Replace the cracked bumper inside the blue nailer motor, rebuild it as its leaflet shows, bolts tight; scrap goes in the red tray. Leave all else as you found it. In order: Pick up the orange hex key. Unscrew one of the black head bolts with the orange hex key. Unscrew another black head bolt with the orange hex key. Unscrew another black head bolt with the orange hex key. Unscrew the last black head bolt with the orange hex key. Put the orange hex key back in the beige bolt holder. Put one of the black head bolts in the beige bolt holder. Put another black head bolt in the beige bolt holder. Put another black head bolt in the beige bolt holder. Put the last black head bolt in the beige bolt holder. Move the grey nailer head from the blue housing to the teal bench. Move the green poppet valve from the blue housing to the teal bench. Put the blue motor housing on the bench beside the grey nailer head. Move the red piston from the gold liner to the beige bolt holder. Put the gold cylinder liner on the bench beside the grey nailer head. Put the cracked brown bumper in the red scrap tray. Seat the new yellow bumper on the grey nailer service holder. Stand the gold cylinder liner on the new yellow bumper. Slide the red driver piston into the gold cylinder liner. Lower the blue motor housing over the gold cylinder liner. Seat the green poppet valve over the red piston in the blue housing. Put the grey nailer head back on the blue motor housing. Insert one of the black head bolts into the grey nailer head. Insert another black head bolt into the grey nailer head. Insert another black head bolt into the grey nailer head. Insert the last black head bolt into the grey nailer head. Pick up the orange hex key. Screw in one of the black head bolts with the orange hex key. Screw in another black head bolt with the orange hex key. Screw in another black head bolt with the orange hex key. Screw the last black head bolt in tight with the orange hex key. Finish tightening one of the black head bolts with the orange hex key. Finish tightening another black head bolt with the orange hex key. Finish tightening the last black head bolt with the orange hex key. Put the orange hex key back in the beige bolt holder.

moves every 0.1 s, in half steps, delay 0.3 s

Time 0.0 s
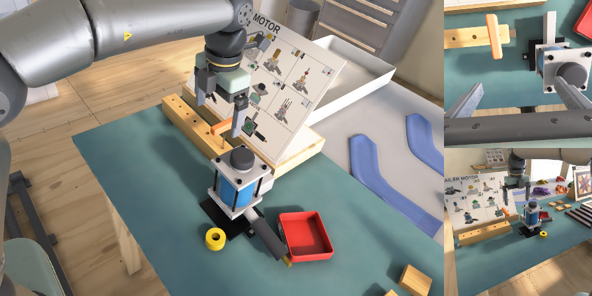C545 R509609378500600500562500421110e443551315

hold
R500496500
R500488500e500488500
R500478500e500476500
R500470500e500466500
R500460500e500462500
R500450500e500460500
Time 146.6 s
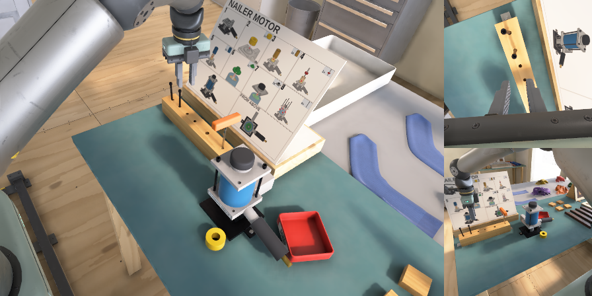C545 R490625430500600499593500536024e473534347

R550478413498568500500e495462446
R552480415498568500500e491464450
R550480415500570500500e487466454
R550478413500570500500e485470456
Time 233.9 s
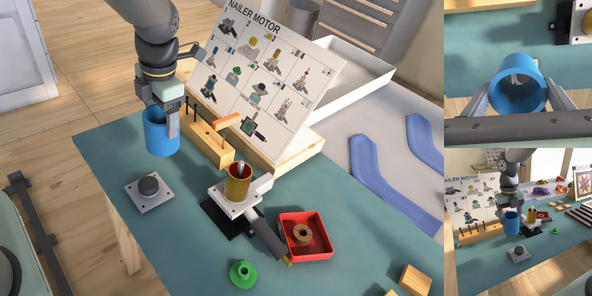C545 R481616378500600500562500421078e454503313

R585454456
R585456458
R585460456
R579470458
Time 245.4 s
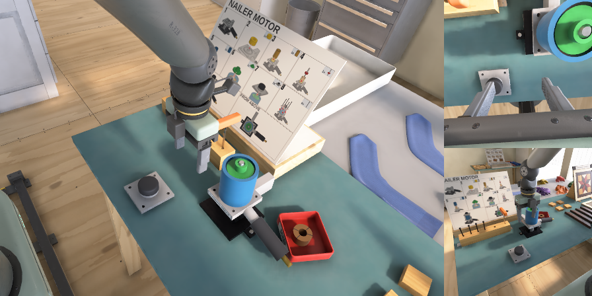C545 R494626363500600501562500421072e460505306

R432564514498500500500
R446562511
R468548507
R488532502
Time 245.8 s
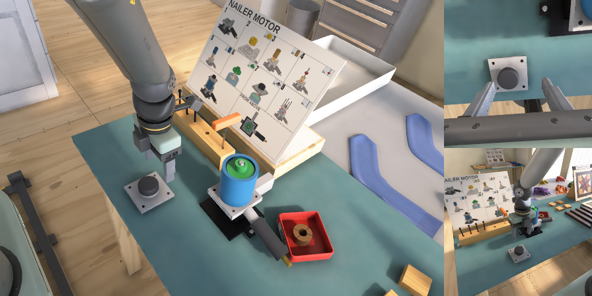C545 R477640367500600500562500421072e460507315

R498518500
hold
hold
hold
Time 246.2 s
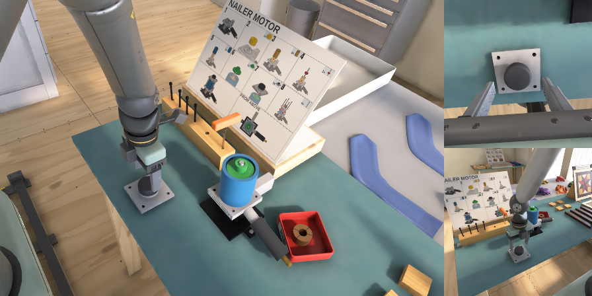C545 R471650368500600499562500421072e461511325

R500510500
R500524500
R500538500
R500546500
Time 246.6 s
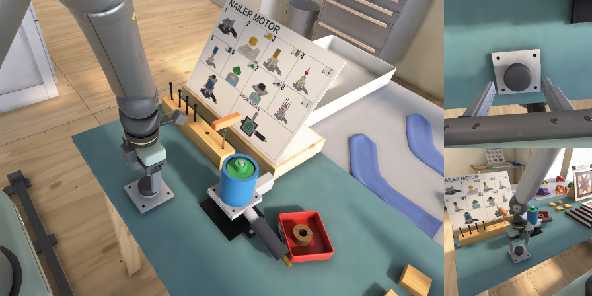C545 R471650368500600500562500421072e462512326

R500540500e517526528
R500526500e512518516
R500512500e504508508
Re500502504
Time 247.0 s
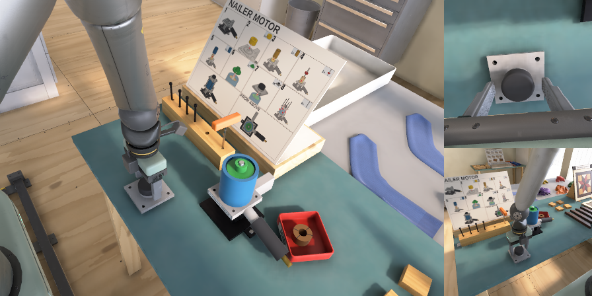C545 R471659368500600499562500421072e464516332

hold
R502500500500500500460
R500500500500500500460
R500500500500500500460
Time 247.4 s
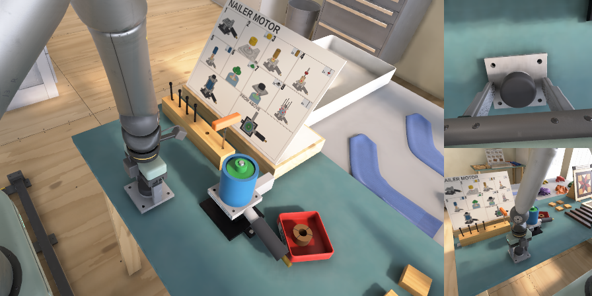C545 R471661368500600500562500421072e466519334

R500500500500500500490
R500496500500500500490
R500486500500500500490
R500468500
R500438500
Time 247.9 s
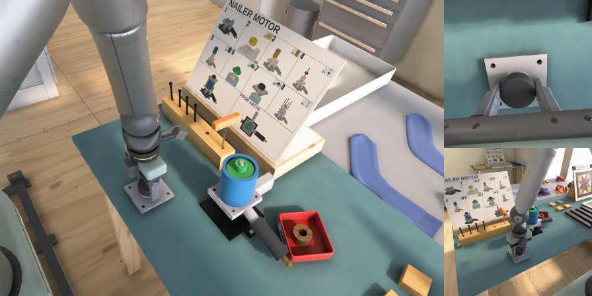C545 R471661368500600500562500421049e466519334

R504414500
R522404493
R544408491
R562416486
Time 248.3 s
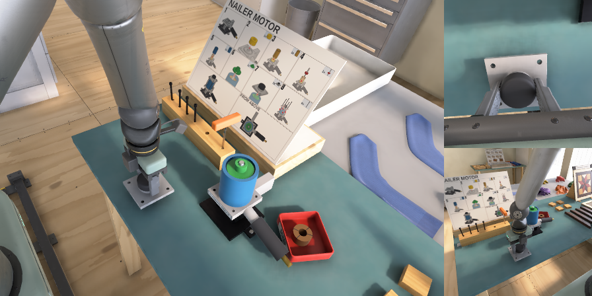C545 R471654368500600500561500421049e464514328

R572424484
R578426484
R578426484
R580430482
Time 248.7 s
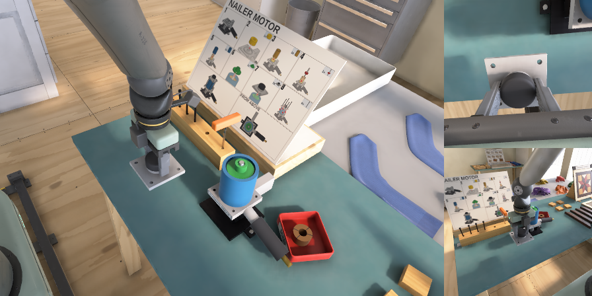C545 R479634366500600500562500421049e458505313

R584436482
R592450480e525508477
R596464480
R588484480
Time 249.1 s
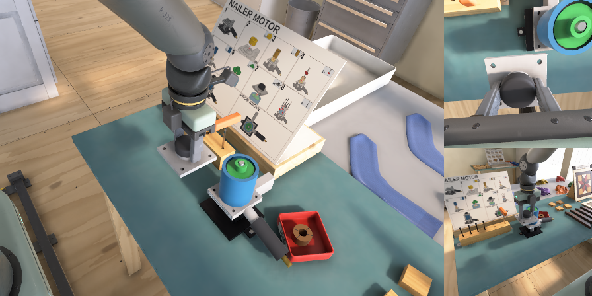C545 R497618363500600500562500421049e456503304

R572500484
R544516491
R518526498
R504518500
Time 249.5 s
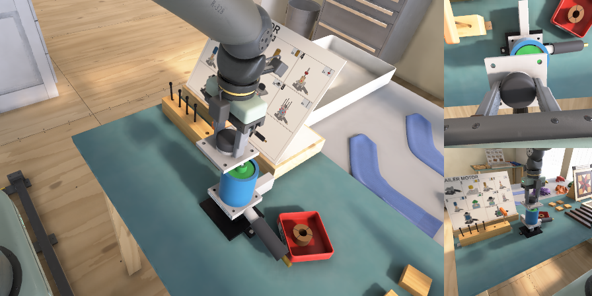C545 R516610358500600500562500421049e464506301

R500504500
hold
hold
R500506502
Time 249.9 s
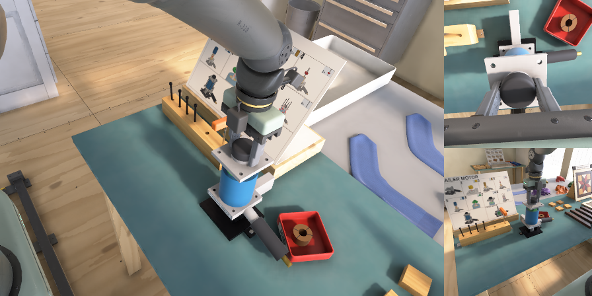C545 R523614357500600500562500421049e469509301

R500516502
R500522502
R500522500
R500520500
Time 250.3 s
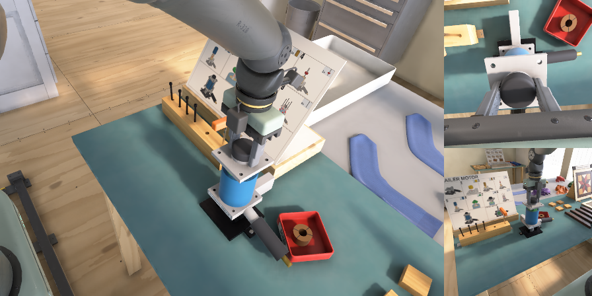C545 R522615357500600500562500421049e469509301

R500514500
R500508500
hold
hold
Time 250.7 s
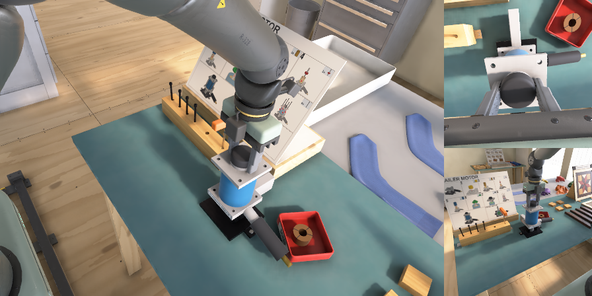C545 R523620358500600500562500421049e471511302

R498498500
R498500498500500500523
hold
hold
hold
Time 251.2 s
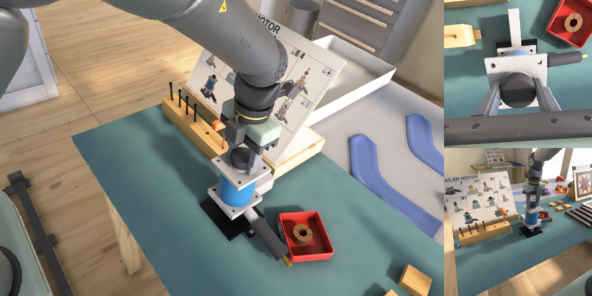C545 R522621358500600500562500421049e471511303

hold
hold
R500486500
R500470500
R500448502
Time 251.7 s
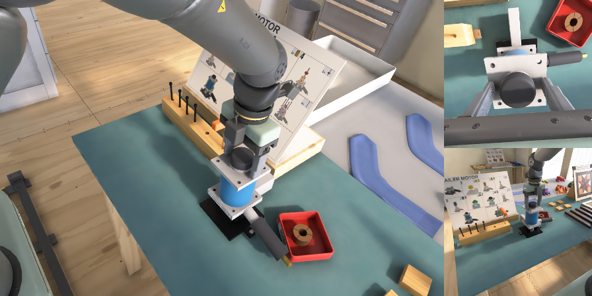C545 R522621357500600500562500421072e471511303

R496436508500506502460
R489450528500520500460
R479478553500536500460
R472504577500552500482
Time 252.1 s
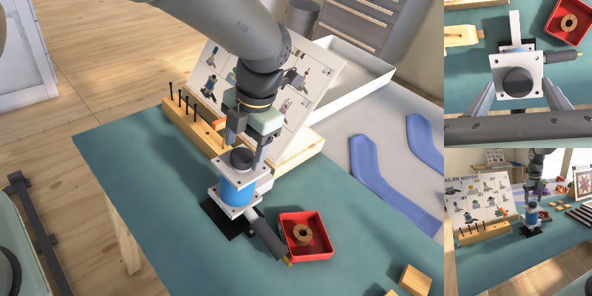C545 R522612358500600500561500421072e468509302

R468520587500562500500e509516552
R464526593500566500500
R464528593500568500500
R462528595500568500500
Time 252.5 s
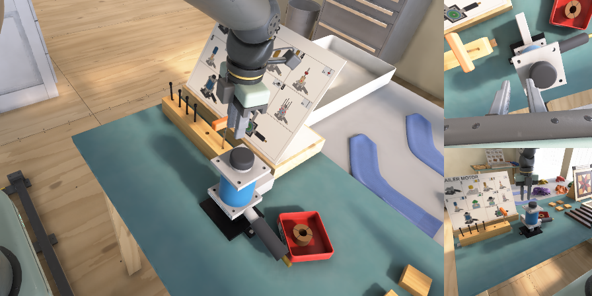C545 R517609371500600500533500406024e465508308

R464526595500568500500
R464526593502568500500
R464528593502568498500
R464528593500568498500
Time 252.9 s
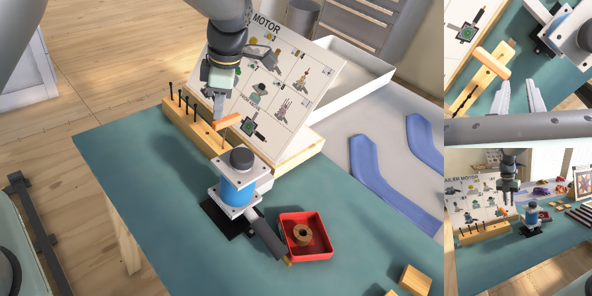C545 R509615391499600499483499401024e466513322

R464528593500566500500e490540570
R468532583500560500500e492542562
R474536567500550500500
R483536542502530500500
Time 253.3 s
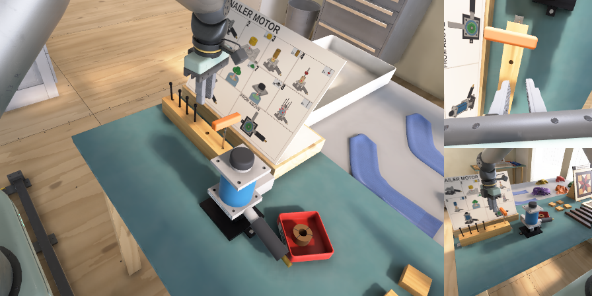C545 R501621412500600500436500423024e464520338

R494530516502512500500
R502516502
R500506500
hold
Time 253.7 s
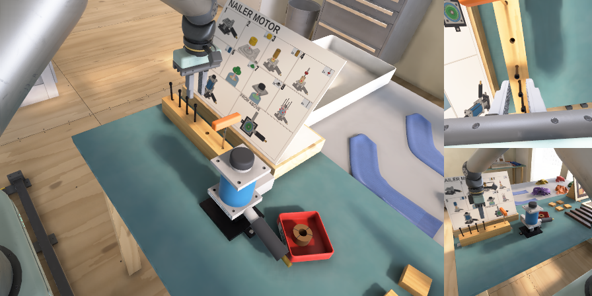C545 R496628424500600500416499446024e462528350

hold
R500508500
R500518500
R500528500
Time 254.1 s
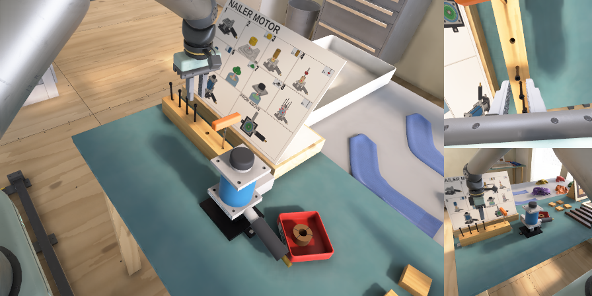C545 R496630424500600500416500446024e462529351

R500534500
R500530500
R500520500
R500508500
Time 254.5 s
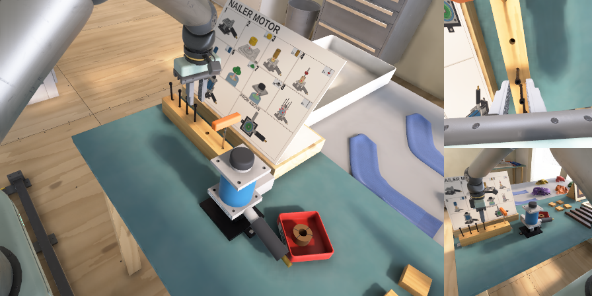C545 R496634424499600500416500446024e463531352

hold
R500500500500500498476
hold
R500500500500500500500
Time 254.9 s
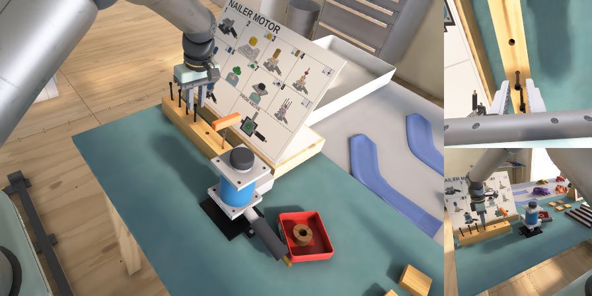C545 R496638424499600500416500446024e464533353

hold
R500498500
R500486500
R500468500
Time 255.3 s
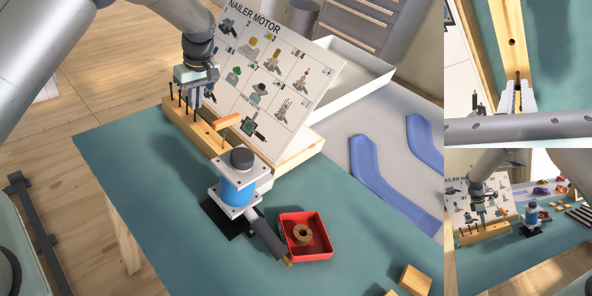C545 R496638424500600500416500446008e463533354

R500446498
R502428496500498500500
R504414488500492500500
R505412476500484500500
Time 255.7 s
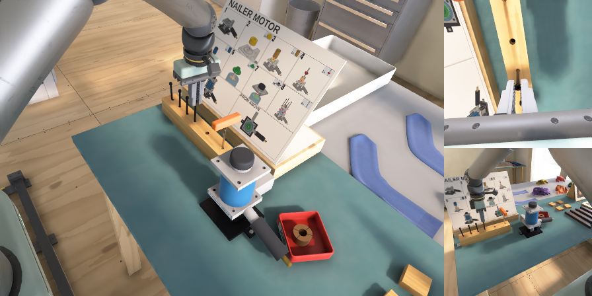C545 R496633424500600500416500446008e463531353

R507430460500476500500e499460452
R511448446498468502500
R512458440498464502500
R512460440500462500500
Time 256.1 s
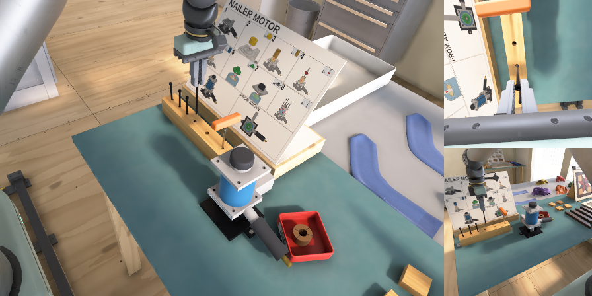C545 R497615420501600501421501439008e460523346

R512460440500462500500
R514462440500464500500
R512464440498464500500
R512466438498464500500
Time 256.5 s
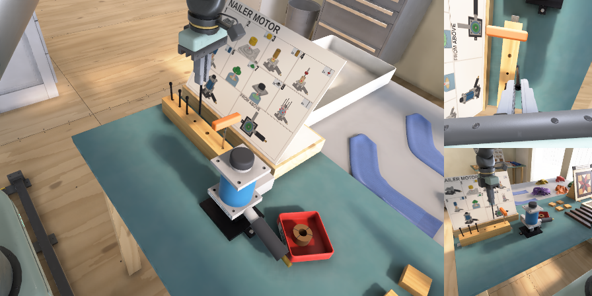C545 R500606407500600500441500419008e460515334

R512468436500464500500
R514472436500464502500
R514474436500462502500
R514476434500462500500
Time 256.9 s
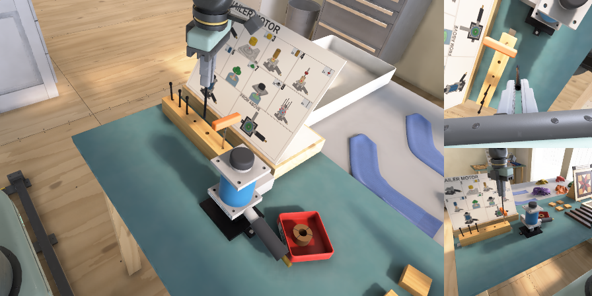C545 R503598393500600500465500406008e457508323

R514474432500464500500
R514476432498464500500
R514478434498464500500
R512478436500464500500
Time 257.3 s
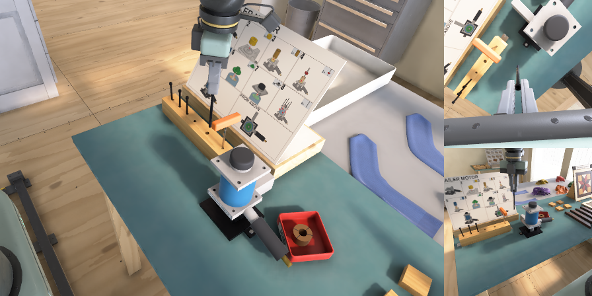C545 R506592379500600501493501400008e453503313

R513486442500468500500
R511498452500474500500
R507514470498484500500
R504522486498492500500
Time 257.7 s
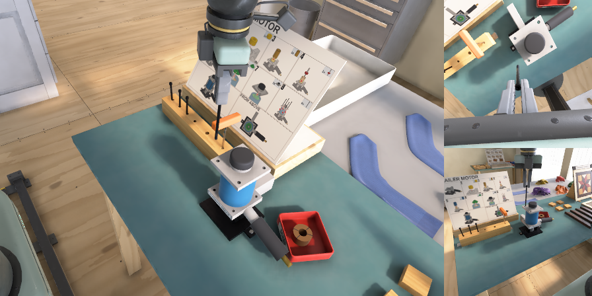C545 R509587364500600500520500402008e448499306

R500518496
hold
R500500500
hold
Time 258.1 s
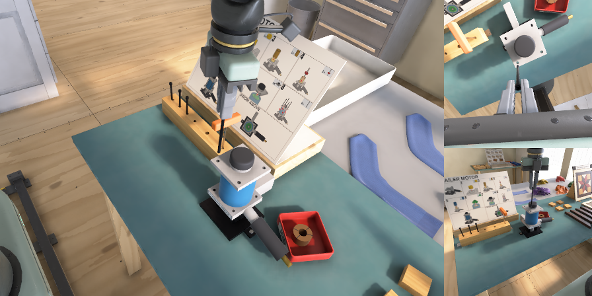C545 R511590359500600500531500405008e447499303

hold
R500508502
R500516502
R500524502
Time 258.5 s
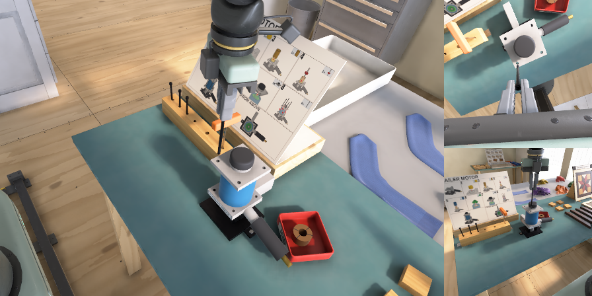C545 R511591359500600500530500405008e447499303

R500526500e516506498
R500522500
R500514500
hold
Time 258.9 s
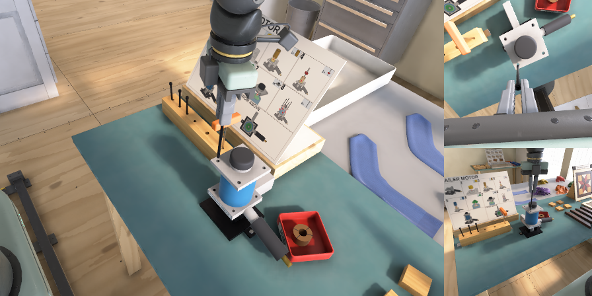C545 R510595359500600499530500405008e449499304

R500502500
hold
hold
R500512500
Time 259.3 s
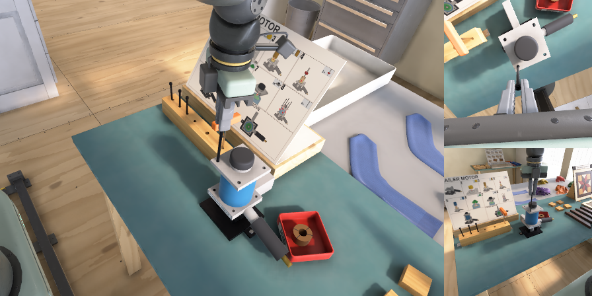C545 R511597359500600500530500405008e451500303

R500524500
R500544500
R500560500
R500570500
R500570500
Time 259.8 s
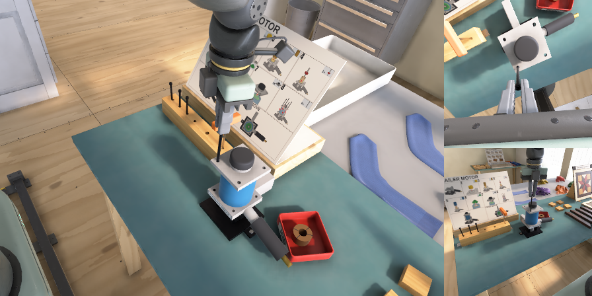C545 R510600359500600499530500405008e452501304

R500556500
R500540500
R500526500
R500516500500504500500
